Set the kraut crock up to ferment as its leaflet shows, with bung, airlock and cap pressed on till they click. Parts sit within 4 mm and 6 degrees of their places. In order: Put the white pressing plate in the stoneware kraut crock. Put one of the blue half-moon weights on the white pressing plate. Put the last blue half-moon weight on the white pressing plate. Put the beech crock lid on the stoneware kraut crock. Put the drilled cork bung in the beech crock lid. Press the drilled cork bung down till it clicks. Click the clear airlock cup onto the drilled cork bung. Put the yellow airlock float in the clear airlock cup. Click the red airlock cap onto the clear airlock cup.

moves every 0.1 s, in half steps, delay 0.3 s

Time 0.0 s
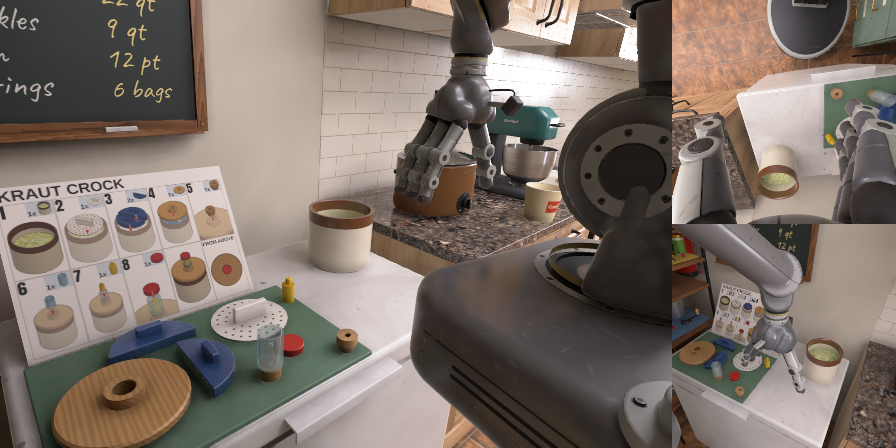C520 R555543431500600500415500448152t500408676i530590678m500590678r470590678e564420349

hold
Ri500503499r500503499
Ri500513494r500513494
Ri500520490r500520490
Ri500528483r500528483
Ri500522485r500522485
Ri500512491r500512491
Ri500506495r500506495
Ri500503497r500503497
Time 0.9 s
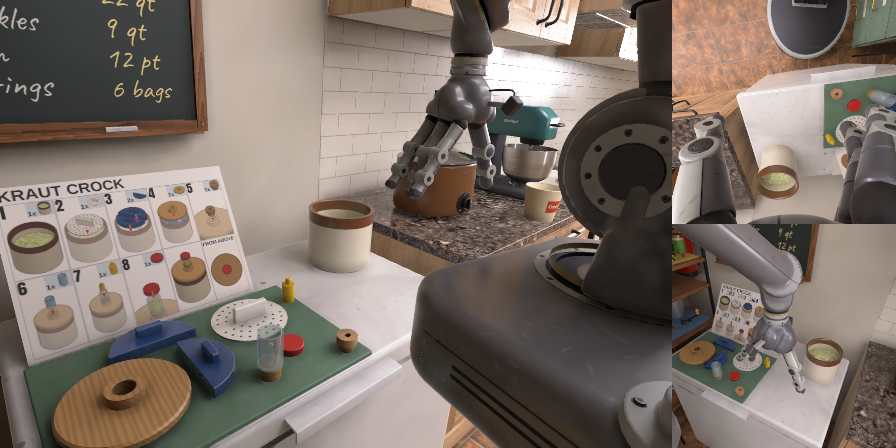C520 R555543431500600500415500448152t500407676i530615665m500590678r470615665e564420349

Rt500501500m500499500
R489504500501506499500t500509500m500491500
R470512498501512499500t500512500m500488500
R445524497503524497500t500511499m500489499
R422536497506534494500t500509499m500490499
R404542495507540496500t500508500m500489500
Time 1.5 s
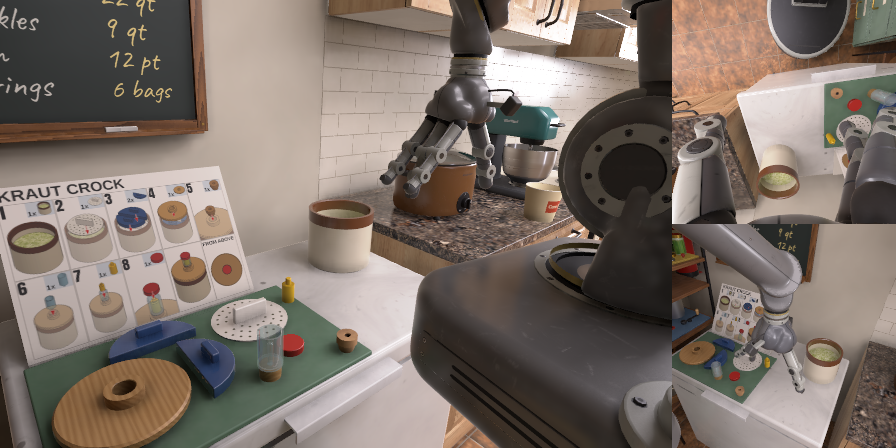C520 R554544431500600501414501449152t500410676i530621660m500587679r470621660e564420349

R397544493509544497500t500507500m500488500
R395546494508546500500t500507500m500489500
R395546494508546503500t500507500m500495500
R395546494508546506500t500507500m500496500
R395546494508546509500t500508500m500498500
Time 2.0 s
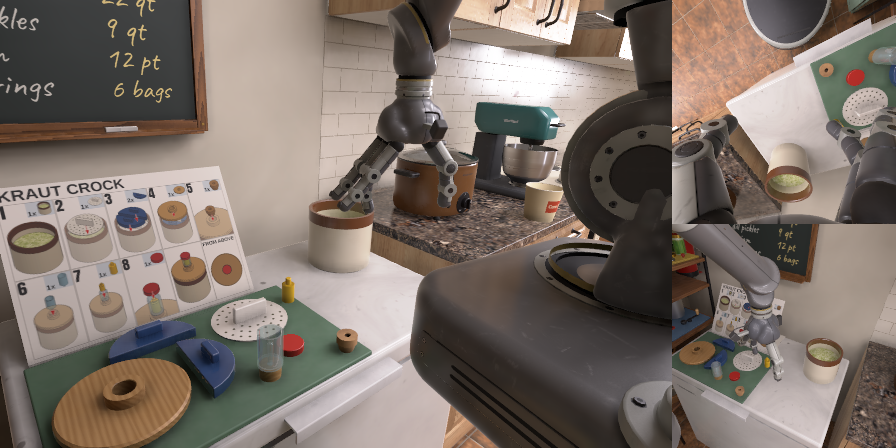C520 R532554430505600504402506480119t500425676i530621660m500568678r470621660e554422354

R395546494505546511500t500501500i500503497m500491500r500503497
R395544494504546513500t500512501i500499500m500474499r500499500e425532511
R395546494503546511500t500503499i500504497m500501500r500504497e423536507
R394546496501546513500t500502499e429540509
R400544496500546514500i500505496r500505496
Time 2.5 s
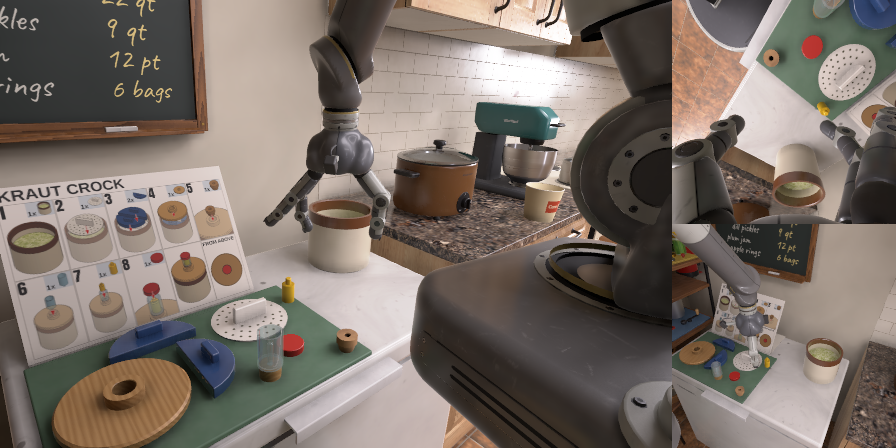C520 R503567428504600509403501526102t500434676i530621660m500560678r470621660e535429361

R407542498497544514500i500505496r500505496
R424534498497536514500i500503497r500503497
R445524500498526510500
R470510501498514507500
R489502500i500503497r500503497
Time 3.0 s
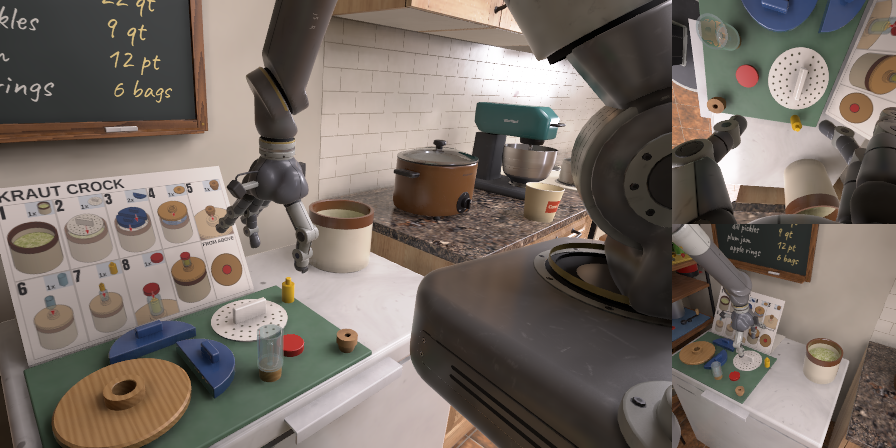C520 R475579427498600508425493565100t500437676i530623659m500560678r470623659e514440363

hold
R501500501
hold
hold
hold
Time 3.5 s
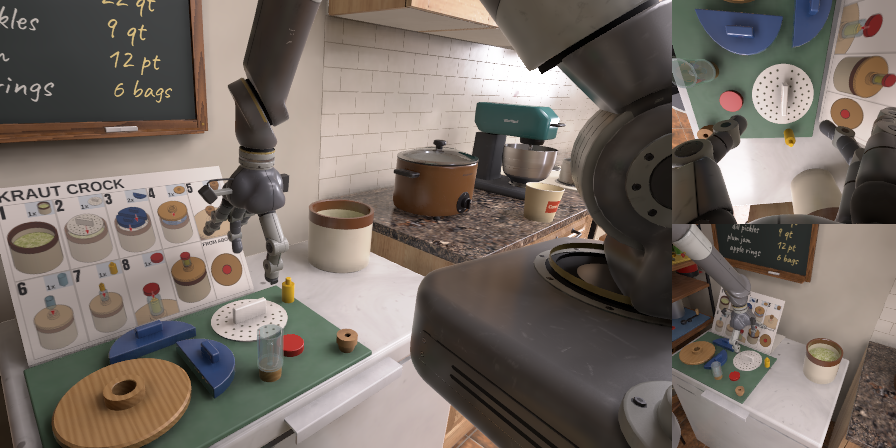C520 R467583426494600507434491574100t500437676i530622659m500560678r470622659e510444364

R500520500t500505500i500503497m500495500r500503497
R497546500501500501500t500512500m500488500
R493570501m500488500
R493578501503500500500t500509500i500503497m500488500r500503497
R496574501t500505500m500495500
R496564501m500496500
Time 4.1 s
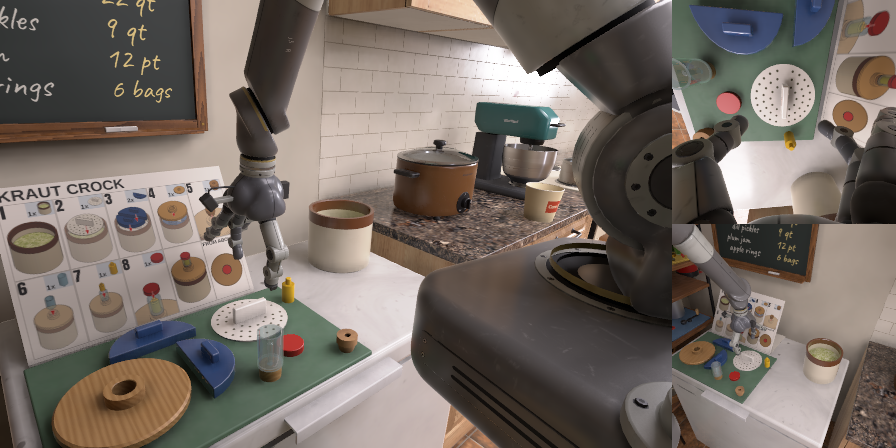C520 R466588426493600507434490574091t500441676i530622660m500556678r470622660e508446366

R498546504t500504500
R498528504500500503500t500502500m500497500
R499512501t500509499i500501499m500486498r500501499
R500504500501500501500t500502500i500504497m500497500r500504497
Rt500501500i500505496m500503500r500505496
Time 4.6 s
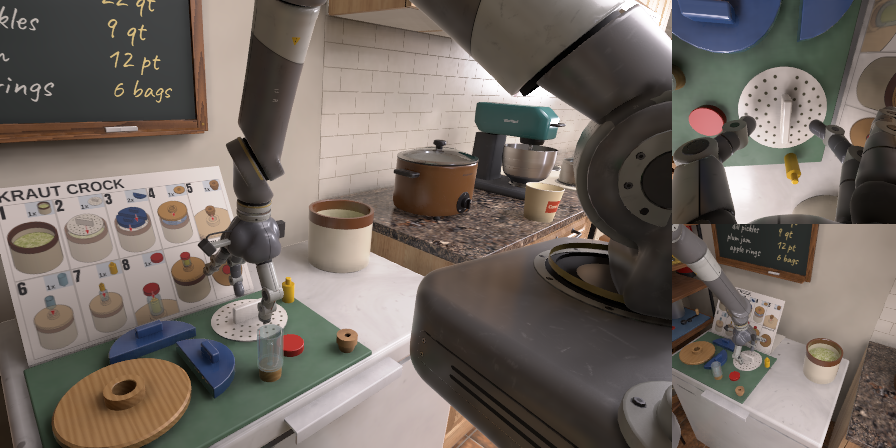C520 R465606427494599508434490574072t500450676i530621660m500545678r470621660e501457373

Ri500504496m500507501r500504496
hold
Ri500502498r500502498
hold
hold
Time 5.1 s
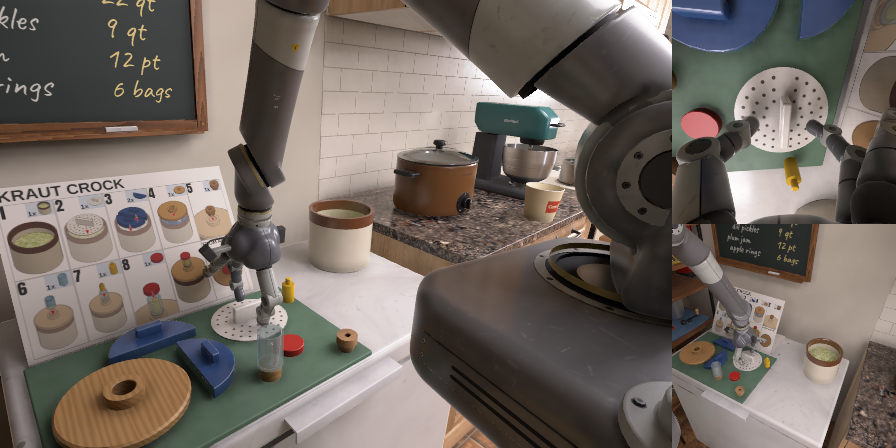C520 R465608427493599509434489574065t500454676i530624658m500542678r470624658e501458375

Rt500505500i500502498m500495500r500503498
Ri500502498
Rm500495500
Rt500505500m500495500
Rt500505500m500495500
Rm500495500
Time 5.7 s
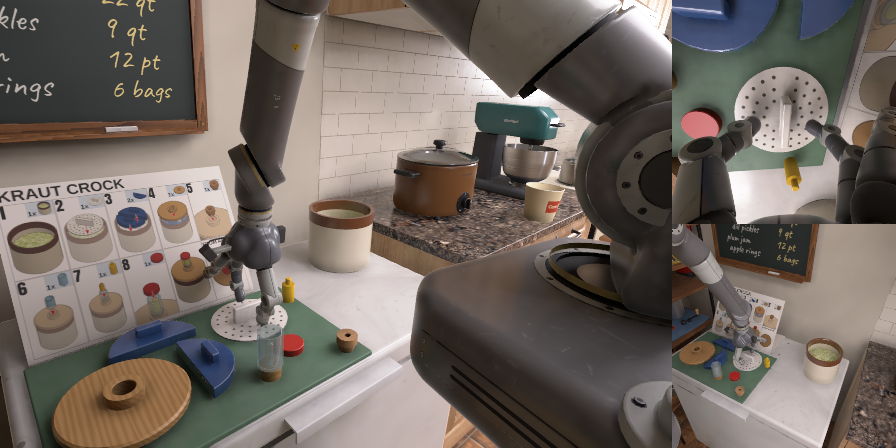C520 R465608427493599509434489574059t500457676i530622660m500540678r470624658e501458375

Rt500505500m500495500
Rt500505500m500495500
Rt500505500m500495500
Rt500505500m500495500
Rt500505500m500495500
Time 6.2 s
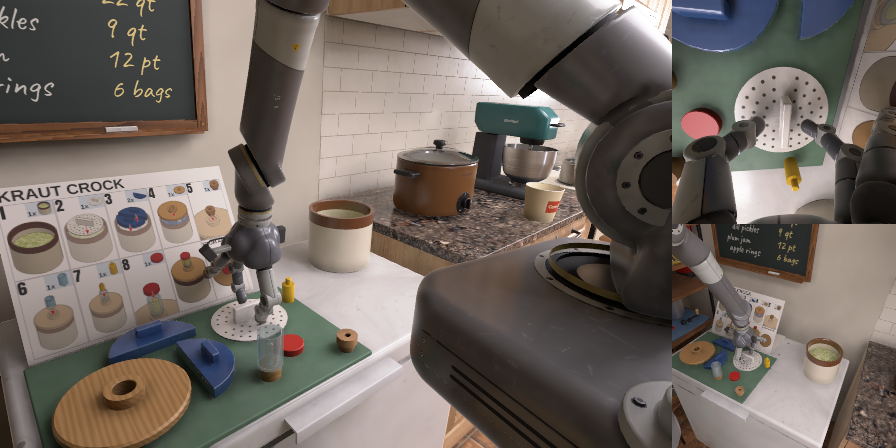C520 R465608427493599509434489574047t500463676i530622660m500533678r470625657e501458375

Rt500505500m500495500
Rt500504500m500495500
Rt500504500m500495500
Rt500504500m500495500
Rt500504500m500495500
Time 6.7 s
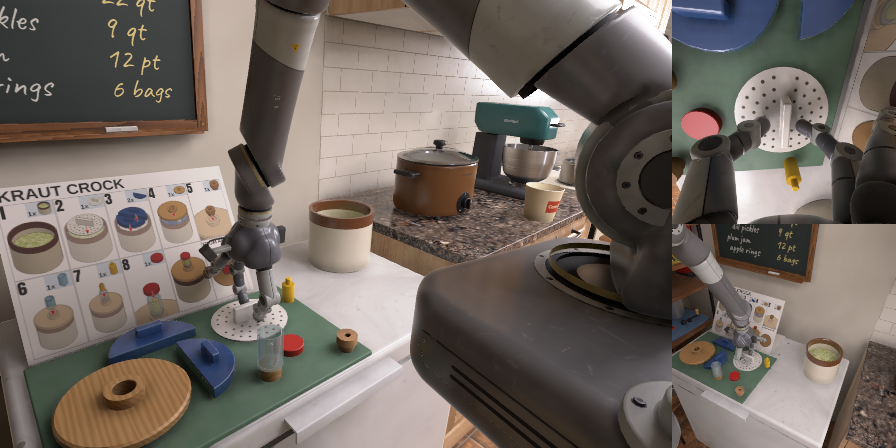C520 R465608427493599509434489574032t500470676i530622660m500526678r470625657e501458375

Rt500504500m500495500
Rt500504500m500495500
Rt500504500m500495500
Rt500504500m500499500
Rt500504500
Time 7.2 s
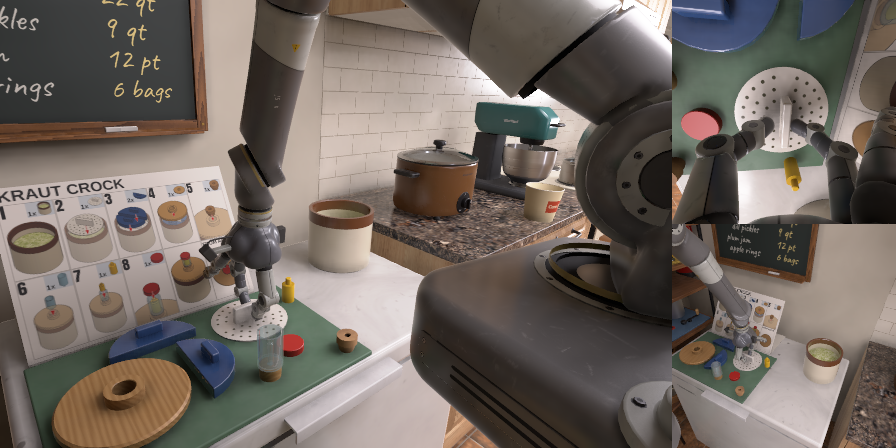C520 R465608427493599509434489574021t500475676i530622660m500519678r470625657e501458375

Rt500504500
Rt500504500
Rt500504500
Rt500504500
Rt500504500
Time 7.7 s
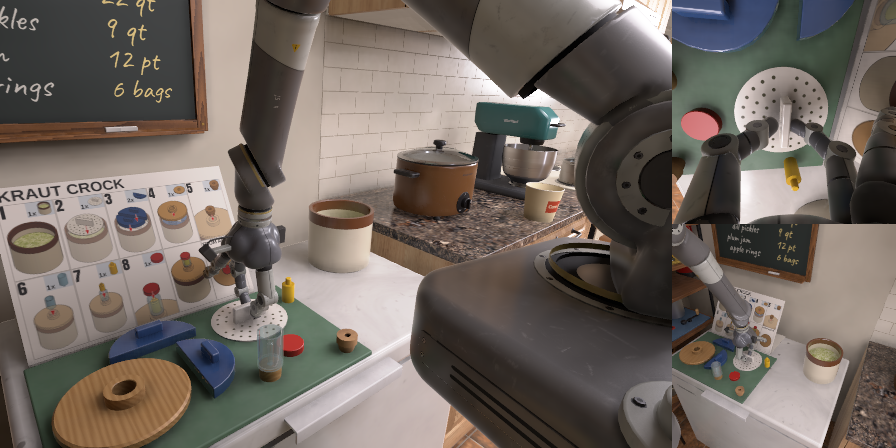C520 R465608427493599509434489574013t500481676i530622660m500517679r470625657e501458375

Rt500504500
Rt500502499m500494498r500500501
Rt500508496i500499500m500484493r500495505
Rt500513493i500496504m500475488r500493506
Rt500515493i500493506m500474488r500491508
Ri500493505r500491507
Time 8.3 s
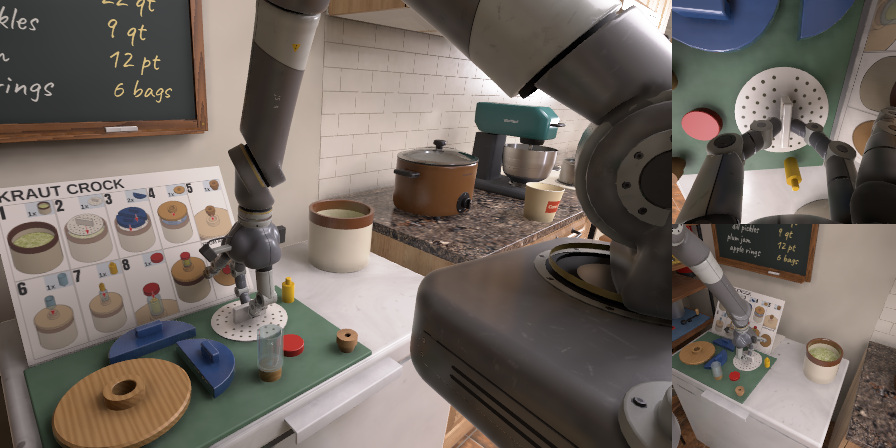C520 R465608427493599509434489574008t500485676i530622660m500517678r470625657e501458375

Ri500493505r500493505
Ri500493505r500494504
Ri500493505r500494504
Rr500494504
Ri500498501r500495503
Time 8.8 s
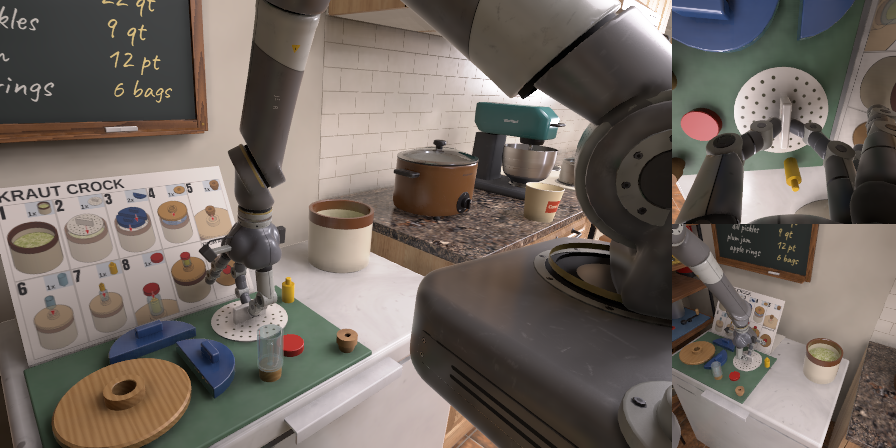C520 R465608427493599509434489574006t500486675i530611668m500515677r470611668e501458375

hold
hold
Ri500498501r500498501
R500486500
R500468500i500496502r500497501
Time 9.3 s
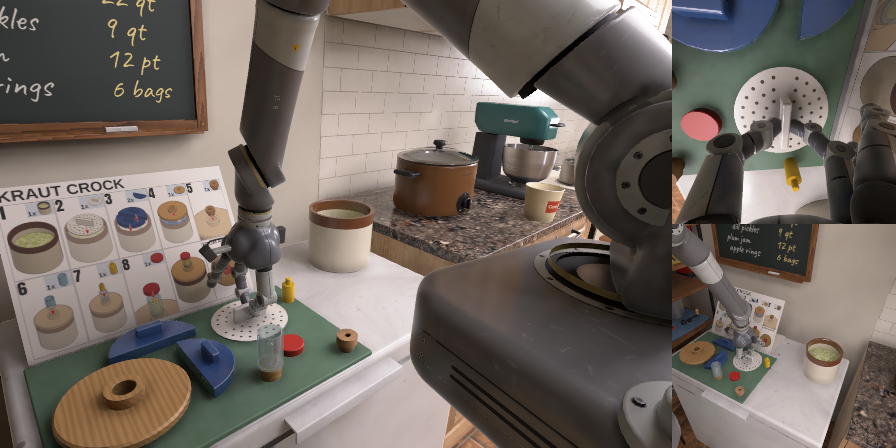C520 R465608427493599509434489574006t500486675i530606671m500515677r470604672e501458375

R503444503
R507420510i500497501r500497501
R512412522i500497502r500496502
R519412534i500496502r500495502e532462481
R528418553
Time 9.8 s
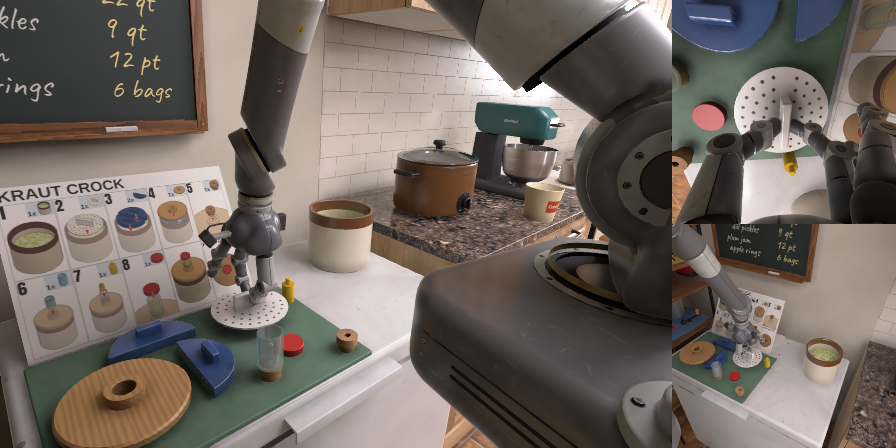C520 R465599428492599509434488574006t500486675i530602673m500515677r470600674e503454372

R539422573i500499500r500497501
R551432592i500499500
R555442602
R557452606t500515493i500497501
R558456605
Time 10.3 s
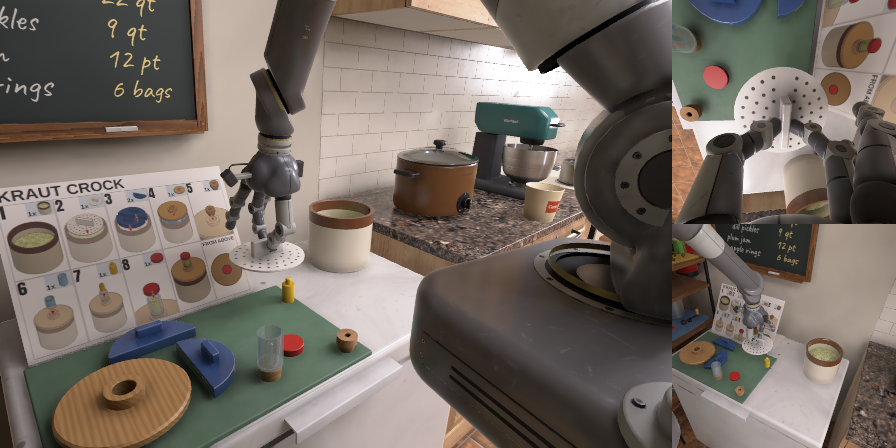C520 R472578439492599509434488574006t500486675i530598675m500515677r470595676e514444370

R560462606
R561468608
R558478605
R554484598
R545490579
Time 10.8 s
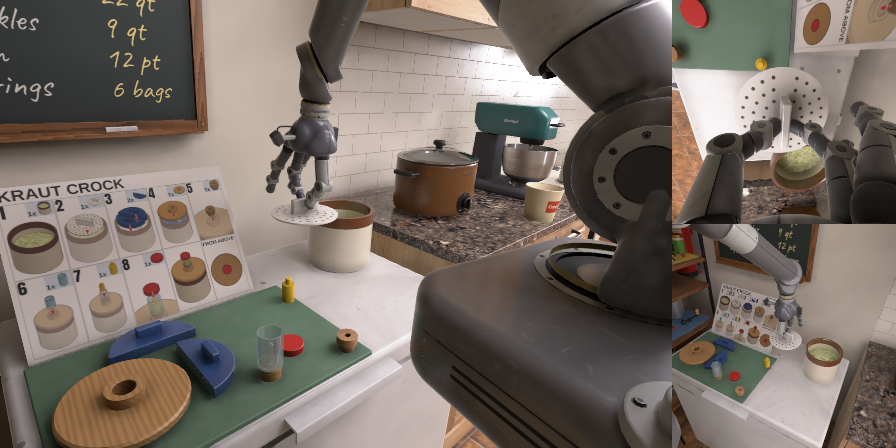C520 R489564471493599508434489574006t500486675i530595676m500515677r470595676e522446383

R533494555
R518498530
R505498511
R501498501500498500500e493502498
Re494502497
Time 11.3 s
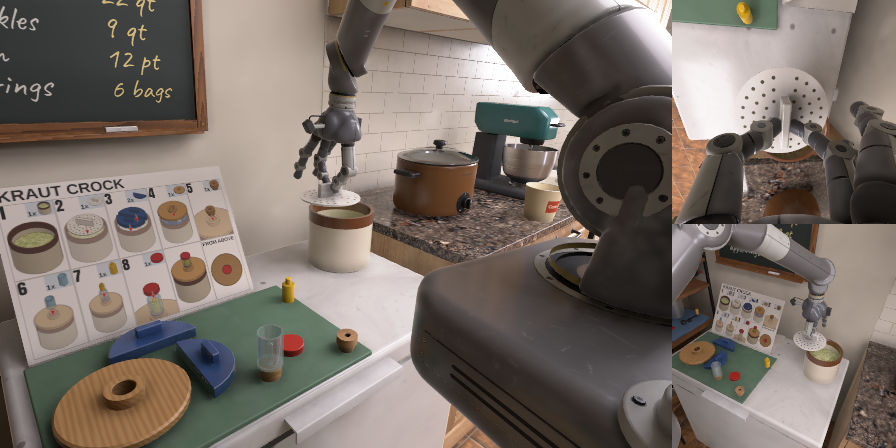C520 R501562493493599508434489574006t500486675i530595676m500515677r470595676e527455398

hold
R500498500
hold
hold
R507502516
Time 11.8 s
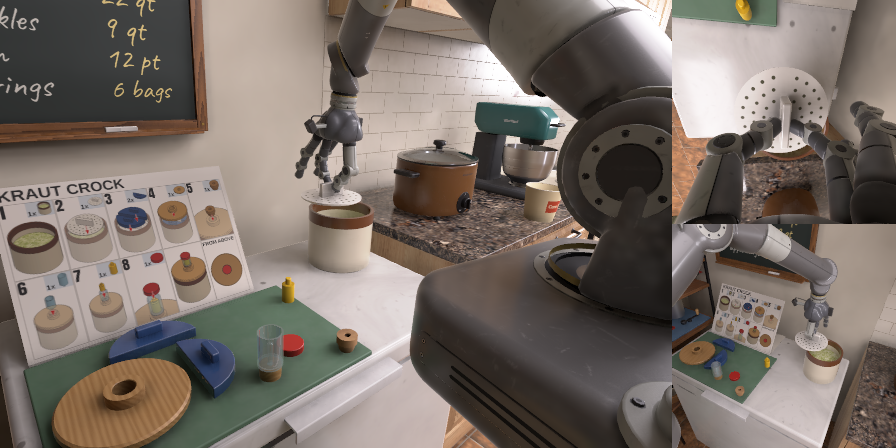C520 R502562494493599508433489574006t500486675i530595676m500515677r470595676e527456399

R516506534
R524512549
R526514553501500501500
R524516552
R520520544
R513528526
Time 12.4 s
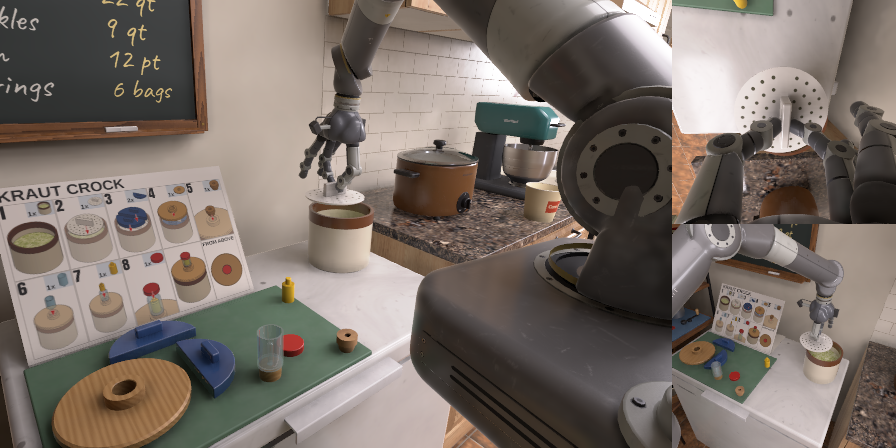C520 R505563500493599508433489574006t500486675i530595676m500515677r470595676e528461404

R505536511
R501538501
R499540499
R500542500
R501542499
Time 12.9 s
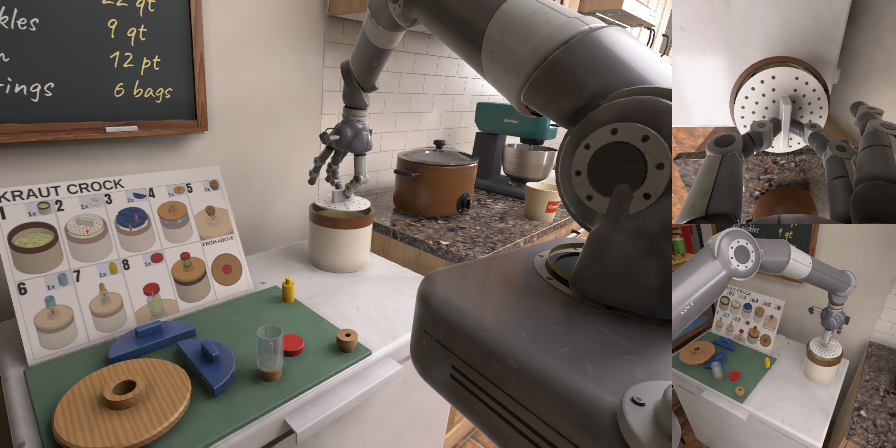C520 R509571510492599508433489574006t500486675i530595676m500515677r470595676e531471412

R501540499
R499534499
R500526500
R501518499
R501510499
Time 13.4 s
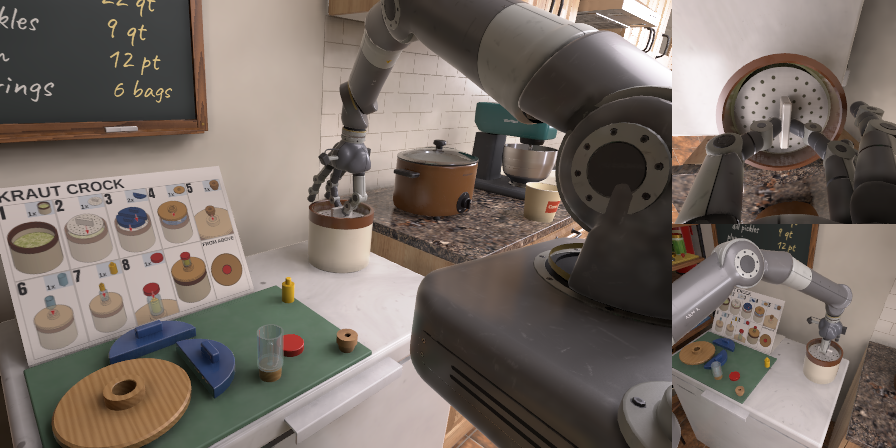C520 R509583510492599508433489574006t500486675i530595676m500515677r470595676e530476415

hold
hold
hold
hold
Rt500508497i500499501m500488496
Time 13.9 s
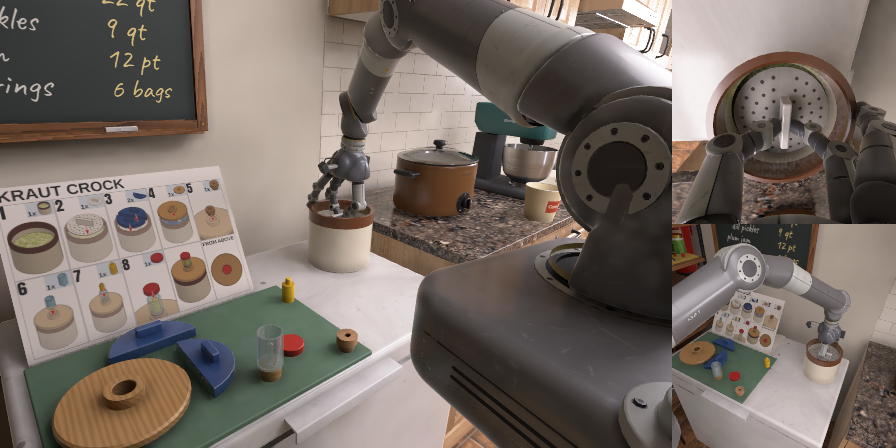C520 R509587510492599509433488574006t500486675i530597675m500515677r470595676e530477415

Rt500499500i500500501m500499500
R501502499t500498500i500499500m500501500
R501498499t500497500i500499500m500502500
R501480499t500497500i500500499m500503500
R500456497t500491500i500506497m500508499r500506497
R497432494t500483501i500517490m500516500r500517490
R493422484497502500500t500480501i500520488m500517500r500517490
R483442459496504501500i500518488r500516490
R471470431494504503500i500511491r500511492e480446453
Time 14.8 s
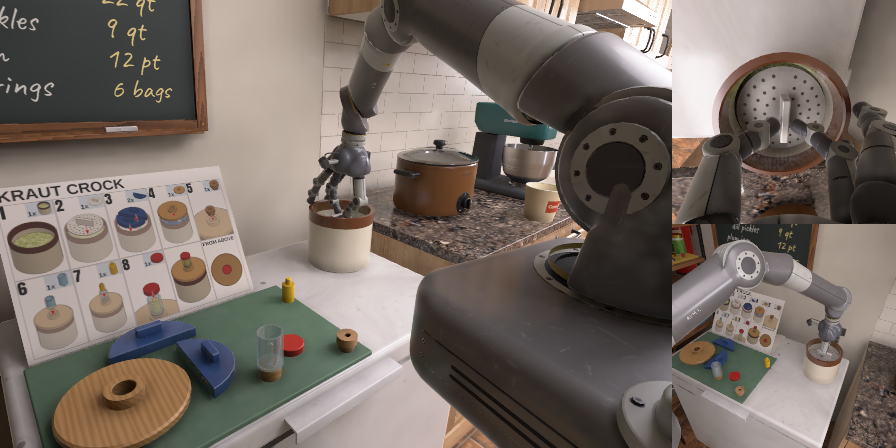C520 R509582510492599509433488574015t500481675i530599674m500520678r470596676e530475414

R459488404491504503500i500506495r500509494
R452500386491506503500i500503497r500507495
R451506378490506504500i500503497r500506496
R451508378490506504500i500504496
R451512381490506504500i500505496r500502498
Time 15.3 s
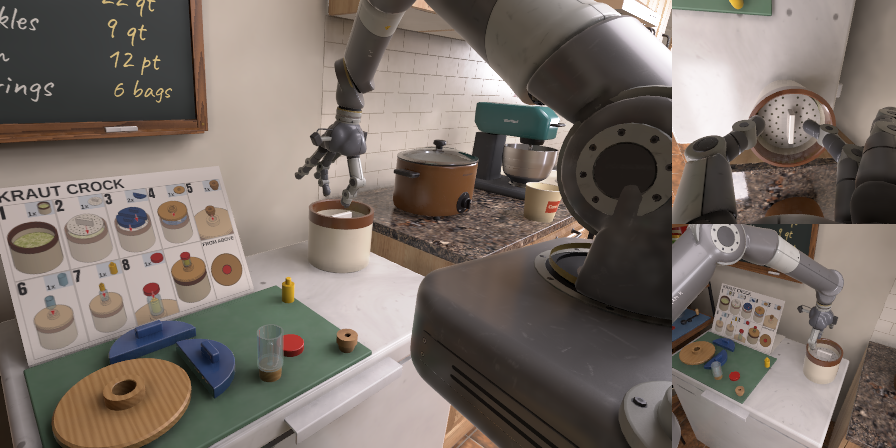C520 R503570495490599505436490576051t500462676i530621661m500537678r470618662e527460403

R449516380490506504500
R449518380491506505500i500504496
R452520380491504505500i500501499
R454520381489504505500
R451522381489506505500e487482457
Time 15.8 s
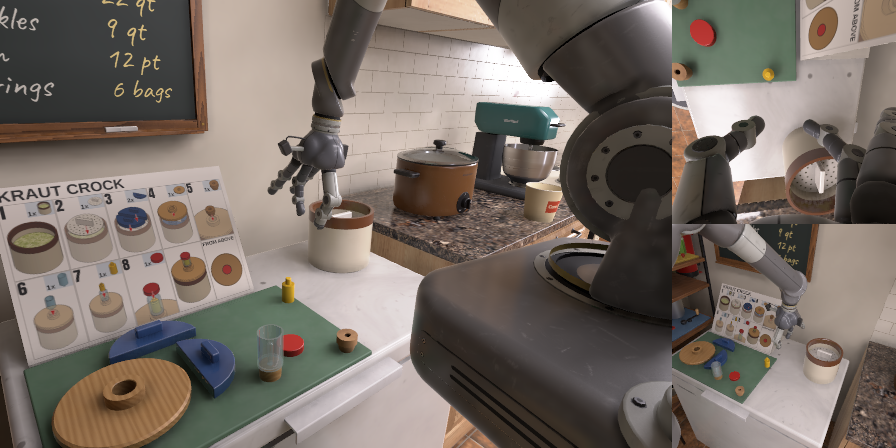C520 R489573461486599499441493581052t500461676i530624658m500537678r470624657e524446386

R451522381491506505500
R449522380491504505500
R452522380491504505500
R452524386491506505500
R456534398493504507500
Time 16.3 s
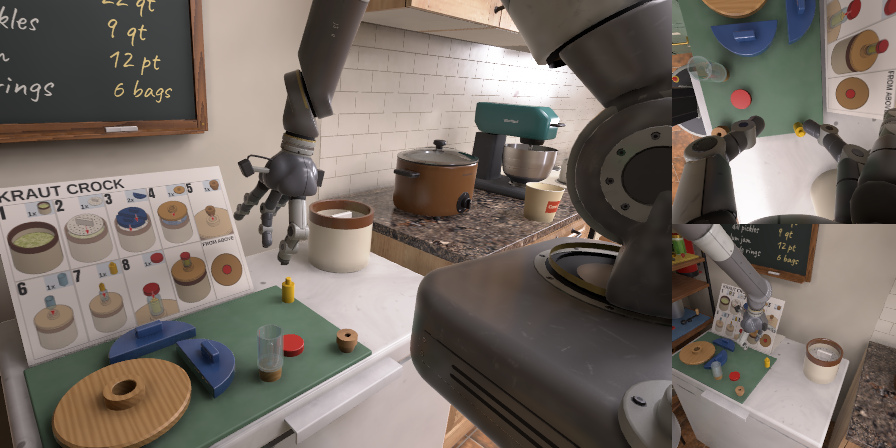C520 R475579428480598492446496584052t500461676i530625657m500537678r470625657e522440373

R461542418494502506500
R473544451
R484540477499502501500
R493524493
hold
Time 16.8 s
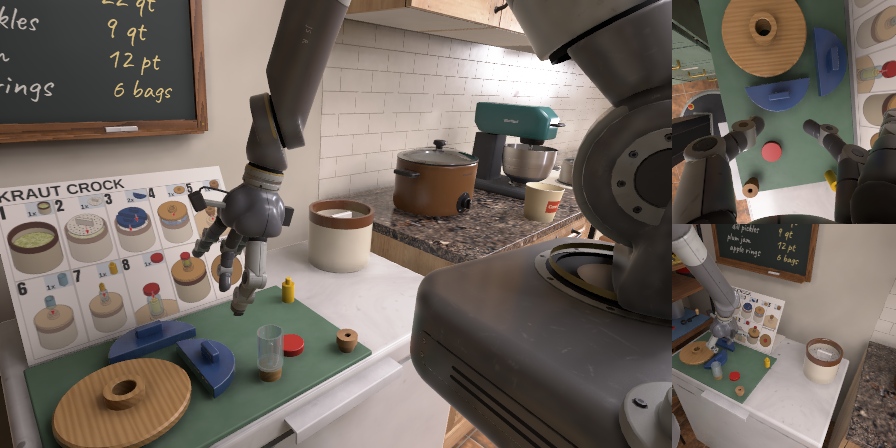C520 R462587398475596487450499586052t500461676i530625657m500537678r470625657e518439367

R500498500
hold
hold
hold
hold
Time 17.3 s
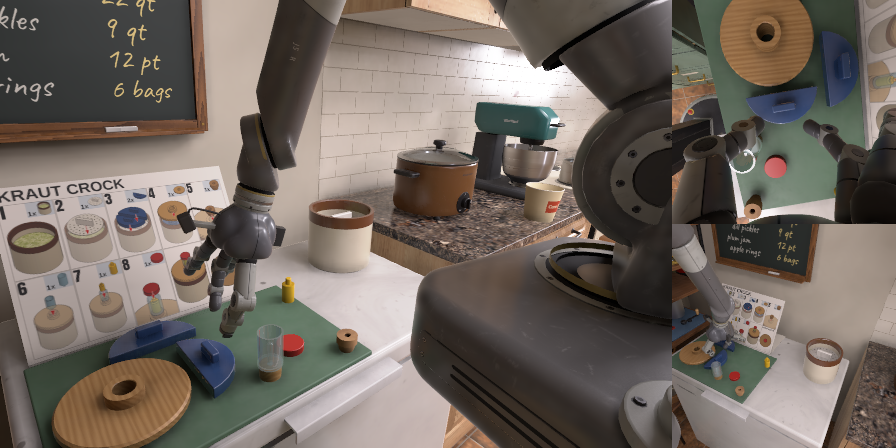C520 R460593395475596486450499587052t500461676i530625657m500537678r470625657e515442369

R493508498502486496500
R485516495504474493500
R482528492506472492500
R483536491506476492500
R487544493504486496500
R490546493
